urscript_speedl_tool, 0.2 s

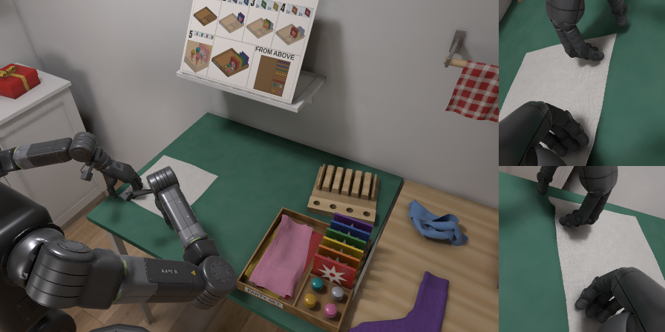R -289 936 812, 6 99 -15, -32 16 94, 46, tips 15 17 124, 21 78 126, 4 77 125, -12 78 122, -28 80 110. L -446 937 907, -15 99 -2, -97 -16 -16, 44, tips 15 -17 124, 21 -75 125, 4 -77 125, -12 -78 122, -28 -80 109. Base. Camera 956, -2 67 74, 100 3 0

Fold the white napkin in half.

speedl(in_tool([0.035, -0.028, 0.005, 0.00, 0.00, 0.00]), a=5) # right
rq_move(137) # right
set_thumb([0.000, 0.000, 0.000]) # right
set_index([0.000, 0.000, 0.000]) # right
set_middle([0.000, 0.000, 0.000]) # right
set_ring([0.000, 0.000, 0.000]) # right
set_little([0.000, 0.000, 0.000]) # right
speedl(in_tool([0.039, 0.026, 0.003, 0.00, 0.00, 0.00]), a=5) # left
rq_move(141) # left
set_thumb([0.000, 0.000, 0.000]) # left
set_index([0.000, 0.000, 0.000]) # left
set_middle([0.000, 0.000, 0.000]) # left
set_ring([0.000, 0.000, 0.000]) # left
set_little([0.000, 0.000, 0.000]) # left
set_base([0.000, 0.000, 0.00])
